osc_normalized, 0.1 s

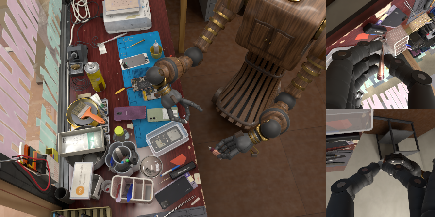R 671 -105 161, 13 77 -63, -96 26 11, 1, tips 0 -10 144, 23 89 140, 0 9 146, -23 79 145. L 698 103 118, 71 -48 -51, 70 42 57, 2, tips 0 12 144, 23 -7 146, 0 -8 146, -23 -9 147. Camera 1149 167 1317, -36 -29 -89, -60 80 -2

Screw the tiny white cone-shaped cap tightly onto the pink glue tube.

[0.062, 0.141, 0.023, 0.025, -0.028, 0.103, 1.00, 0.000, 0.000, 0.000, 0.000, 0.000, 0.000, 0.000, 0.000, 0.000, 0.000, 0.000, 0.000, 0.004, -0.005, -0.002, 0.000, 0.000, 0.000, 1.00, 0.000, 0.000, 0.000, 0.000, 0.000, 0.000, 0.000, 0.000, 0.000, 0.000, 0.000, 0.000]
